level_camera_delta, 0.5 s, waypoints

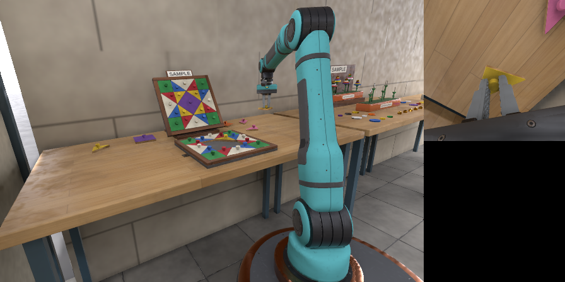R 311 199 1307, 0 100 0, -98 0 20, 15. Camera 286, -1 29 96, 100 4 0

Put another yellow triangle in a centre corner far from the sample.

R411500301500442500497
